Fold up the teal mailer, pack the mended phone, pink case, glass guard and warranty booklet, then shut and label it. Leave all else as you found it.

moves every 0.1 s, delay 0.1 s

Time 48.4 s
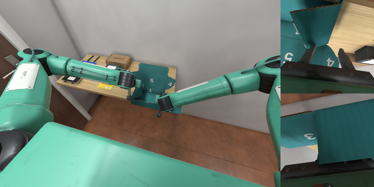C551 R536642353519572566404500526002e601548305 L487624369517577562404500526063e388559339 E515551

L510514498
L507514498e509506504
L504516498
L502518499499500500495
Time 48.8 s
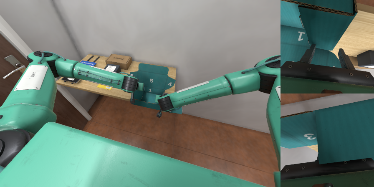C551 R536642353518572567403500526002e602548305 L490629369517577562403500526063e392563341 E515551

L501520499497500501500
L499519500494500502490
L497517501492500503500
L496515502492500503491
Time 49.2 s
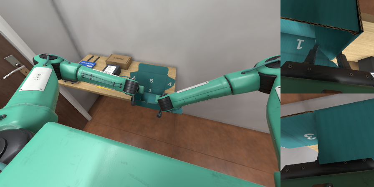C551 R536642353518572567403500526002e601548305 L491637368516579559403501526048e394566342 E515551

L495514502492500503500e501498501
L495513501493500502461e502497501
L494509502496500501500e497499499
L496507500498501500500
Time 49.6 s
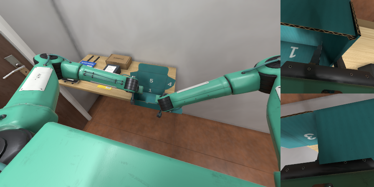C551 R536642353518572567403500526002e602548305 L488643370513586550403499525021e394565342 E515551

L499507499
hold
hold
L500505501506500498500
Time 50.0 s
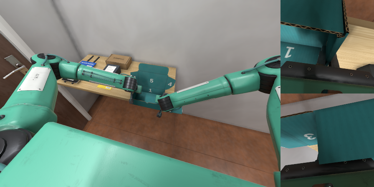C551 R537642354518572567403500526002e601549305 L487643370513586549403500526008e392565341 E515551

L500503502513500497500
L501501503517500495500
L501501503517500495500
L501503503511500497500
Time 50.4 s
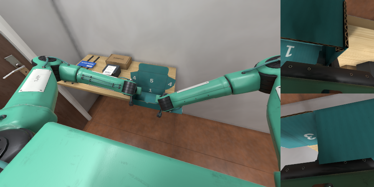C551 R537642354518572567403500526002e602548305 L487642371516578560403500526009e391568340 E515551

L501507502507500498500
L501511502506501498500
L500514502e502509499
L500515502
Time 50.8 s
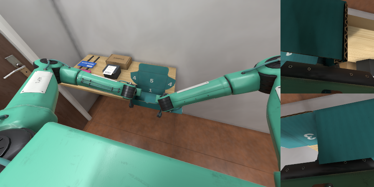C550 R537643354518572567403500526002e602549306 L487642371517574565403500526009e391571340 E515551

hold
hold
L500510501
L500505501
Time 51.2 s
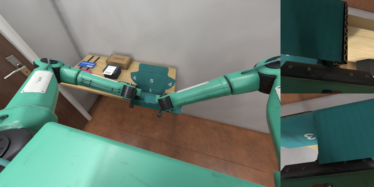C550 R537643354518572567403500526002e602549306 L487643372518573566403500526008e391570341 E515551

L500501501
L500497501
L500499501
L501503501
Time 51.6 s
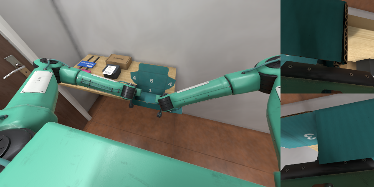C551 R536642353518572567403500526002e601548305 L487642371518573566403500526008e390570340 E515551

L501507501
L501510501
L500513501
L500516501
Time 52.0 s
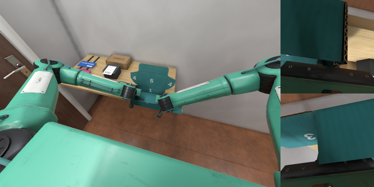C551 R537643354518572567403500526002e602549306 L487643371518573566403500526008e391571340 E515551

L500517501
hold
hold
L500512501
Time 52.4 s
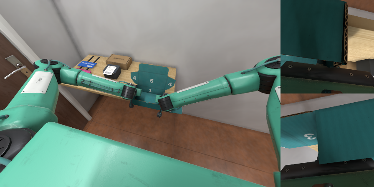C550 R537643354518572567403500526002e602549306 L487643372518573566403500526008e391571341 E515551

L500506501e502503500
L500501501e502501500
L500497501
L500499501
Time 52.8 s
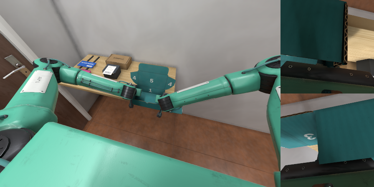C551 R536642354518572567403500526002e602548305 L487642371518573566403500526008e391570340 E515551

L501502501
L501505501
L501508501
L500511501
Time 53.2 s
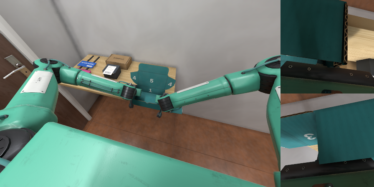C551 R537642354518572567403500526002e602549305 L487642371518573566403500526008e391570340 E515551

L500514501
L500516501504500499500
L500519501
hold
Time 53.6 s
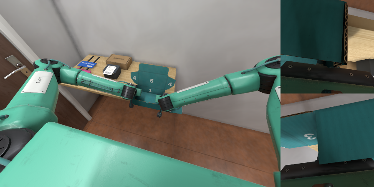C550 R537643354518572567403500526002e602549306 L487643372518573566403500526008e391571341 E515551

hold
L500519501504500499507
hold
L499519501
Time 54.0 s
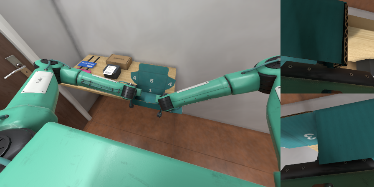C550 R537643354518572567403500526002e602549306 L487643372518573566403500526009e391571341 E515551

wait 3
L498518502
hold
hold
L498519502
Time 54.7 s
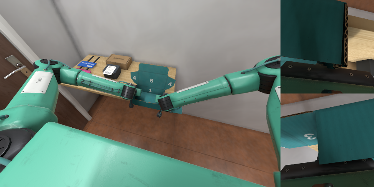C550 R537643354518572567403500526002e601549306 L487643372518573566403500526009e390571341 E515551

L499520502
L499521502
L498522502
hold
L498523502
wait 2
L498515502505500499490
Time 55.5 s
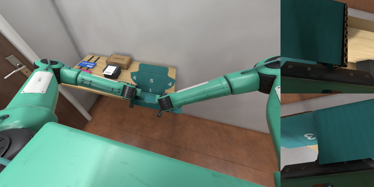C550 R537643355518572567403500526002e601549306 L487643372518574565403500526009e391571341 E515551

L498508502e500506499
L499500502e499500500
R500506500502499500510 L499494502505500499510
R500505500502499500506 L499492502505501499504
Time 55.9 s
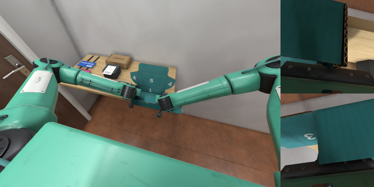C551 R536642354518572567403500526002e601548305 L487643371517574565403500526009e390570340 E515551

hold
R501504501
hold
hold
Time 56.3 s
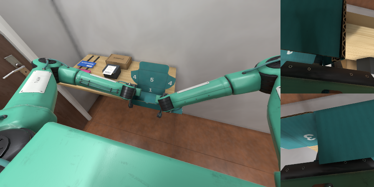C551 R536642353517572567403500525007e602548305 L487641371519572567404500527018e390570339 E515551

hold
hold
R502504500502500499505
R501504500
R501504499
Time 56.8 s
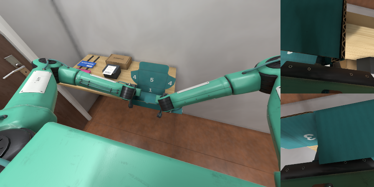C551 R536643353517572567403500525012e602548305 L487641371519571568404500527013e390570339 E515551

R501503498
R501503497
hold
hold
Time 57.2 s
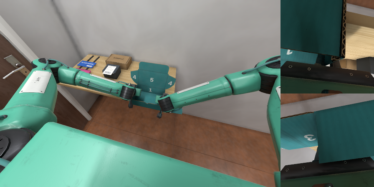C551 R536643353517572567403500525012e602548305 L487641371519571568404500527013e390570339 E515551

hold
L500501500
L501502500500499500496
L502502499
L502503499501500500496
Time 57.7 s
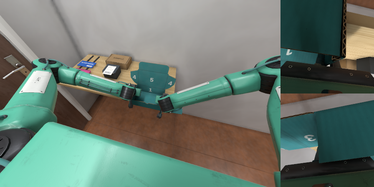C551 R536643353517572567403500525012e602548305 L487641371519571568404500526011e390570339 E515551

L501505500
L501509500500500500500
L500512499500500500497
L500514499501501500504
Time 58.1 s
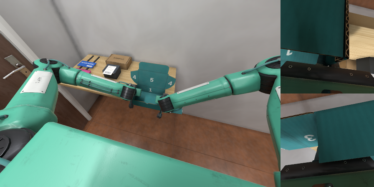C551 R536643353517572567403500525012e602549305 L487641371518571568403500526009e390570340 E515551

L499516499
L499517498
L499517498
hold
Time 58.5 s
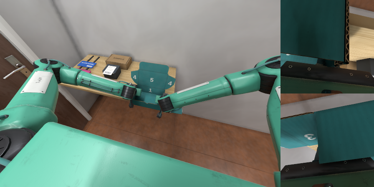C551 R536643353517572567403500525012e602549305 L487642372518573566403500526009e391571340 E515551

hold
hold
hold
hold
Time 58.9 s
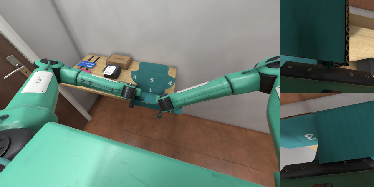C551 R536643353517572567403500525012e602549305 L487642372518573567403500526009e391571340 E515551

L499511497
L500506497
L501500497
L502496497e501498501
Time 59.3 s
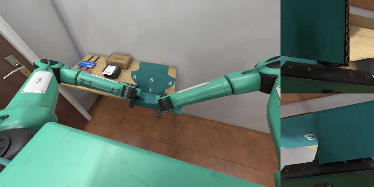C551 R536642353517572567403500525012e602548305 L487642371518572567403500526009e390571339 E515551

L502496497
L503498497500500500510
L504499498499500500503
R501503500 L504500499500500500503
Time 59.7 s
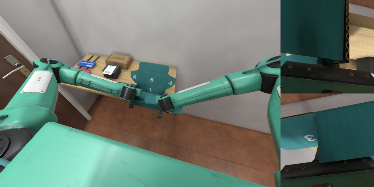C551 R536642352517572567403500525012e602548304 L488641371518571569403500526017e391570339 E515551

L503502499
L502505498
L501507499
L501508499500500500500
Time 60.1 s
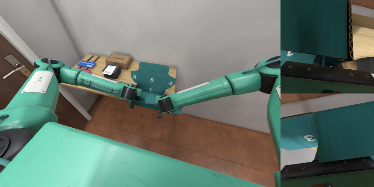C551 R536642352517572567403500525012e602548305 L488641371518571568403500526020e391570340 E515551

hold
hold
L500506500
hold
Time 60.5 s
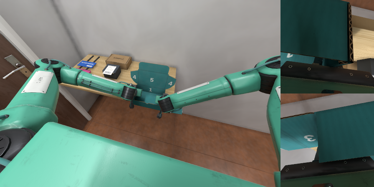C551 R536642353517572567403500525012e602549305 L488642371518572567404500526020e391571340 E515551

hold
R502501500502501499500 L500507501
R502499500502501499507 L501508502
R502498500502501500500 L501509503502501500500
R501495499502501500507e497496501 L500510503503501499497
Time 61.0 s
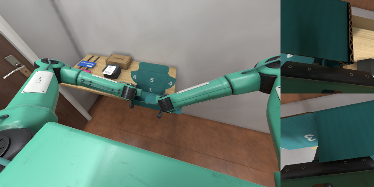C551 R536642353518572567403500526019e602548305 L488642371518572566404500526020e391571340 E515551

R500486494501501500500 L499509502
R499476489501501500503 L499508501503500499483
R501471483500500501500 L499507502
R506471479498499504500 L499507502
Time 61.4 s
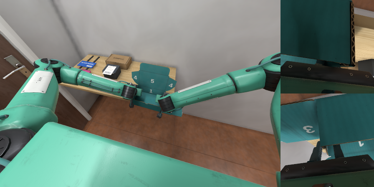C551 R536637350519571568404500527029e602544304 L488642371519573565404500527010e391570340 E515551

R518479474494497509500
R529488471492495514487
R535496469490494517500
R534503468488494519481
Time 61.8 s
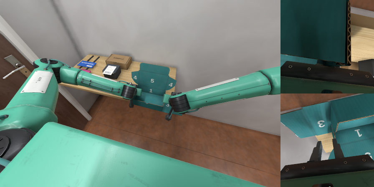C551 R543627339507577563403489523025e619537292 L488642371519573565404501528009e391570340 E515551

R525513468488493520500e555517435
R516521470488493521495e546532439
R509531471487493522500e534539448
R504533474488493521500e522536460
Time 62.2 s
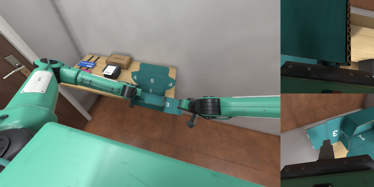C551 R554632326477585548408464518000e642544264 L488642372519573566404500528009e390570340 E515551

R501521485493496513500
hold
R498501499 L499507502
hold
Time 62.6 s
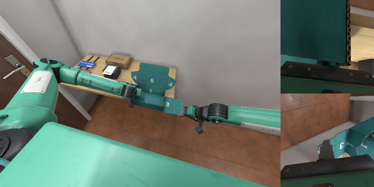C551 R555641319457582537416448517000e648553253 L488642372519573566404500528009e390570340 E515551

R500502499500500500500
R506510495501501502500e505515487 Le501508499
R513520491501502503500e507524478
R516523491501502503500
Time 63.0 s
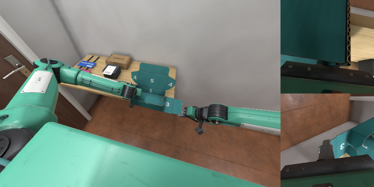C551 R556644318456582537417447517000e649556250 L488643372519573566404500528009e391570340 E515551

R515521495500502502500
R511514504500501501500
R507508513e499502505
R500504516e496509509
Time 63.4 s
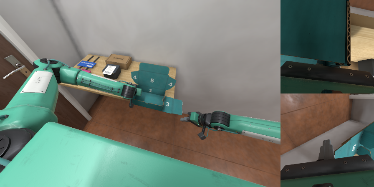C551 R563652317454580539419444519000e650561245 L488642372519573566404500528009e390570340 E515551

R495502514
R494490508
R495475504501500500500
R495469502502501500500
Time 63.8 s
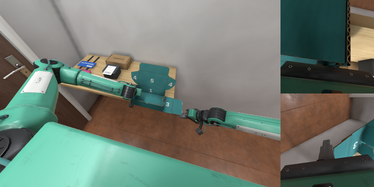C551 R562652322454580539419444519000e649563248 L488643372519573566404500528009e390571340 E515551

R493469502502501499500
R490471504502501498500
R487472505502501498500e498489508
R485473507503501497500
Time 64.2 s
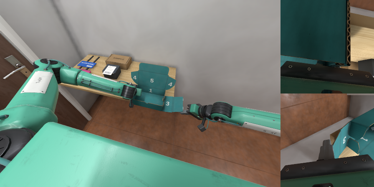C551 R559639323456580542418445518000e650559246 L488643372519573566404500528009e390571340 E515551

R483475509504502496510
R482477511505502495507
R482479513506503493511
R484483517507504491500
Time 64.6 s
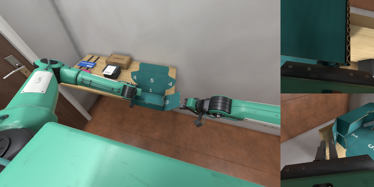C551 R553628327462579547416449518008e648555252 L488642372518573566404500527009e390571340 E515551

R487487519506504488514
R492491520505505486500
R496493522505505485514e476488538
R497494523504506484500e474486539
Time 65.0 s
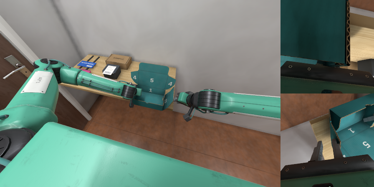C551 R548622335479580556409463519026e641554266 L488642372518573566404500527009e390571340 E515551

R496494524504506483516e471490539
R495494524504506483500e469490538
R495495523503505485500
R497496515502503491500
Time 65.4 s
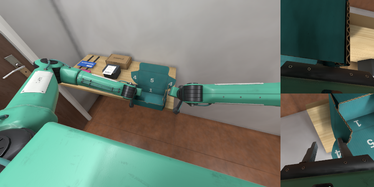C551 R546619345503579561405484526056e629549283 L488642372518573566404500527009e391571340 E515551

R499499505
hold
R500500499500500500500
hold
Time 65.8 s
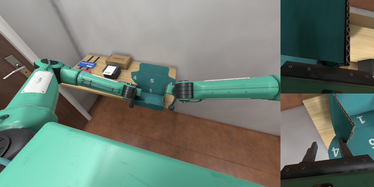C551 R546619348511578562404491528056e624547288 L488643372519573566404500527009e391571340 E515551

R499499501500500499500
R495497505500501496500
R492496509500502494506
R490499511500502495500
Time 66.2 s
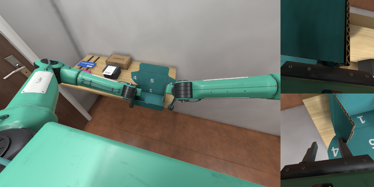C551 R545619349514577562404494529055e622547290 L488643372518573566404500527009e390571340 E515551

R490503510500502496508
R490507509
R490510508
R491513506
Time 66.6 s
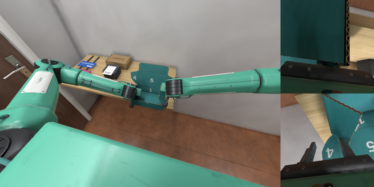C551 R541619353520576561405500531063e615547296 L488643372518573566403500526009e391571340 E515551

R491514504
R491515503
R491514503
R492514502
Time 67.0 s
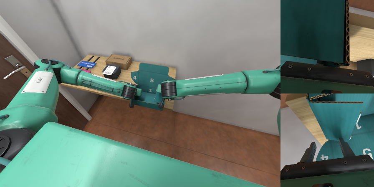C551 R537625355520576561405500531063e611551300 L488643372518573566403500526009e391571340 E515551

R494515501
R497516501
R499517500499500500494
R501518499496500501500
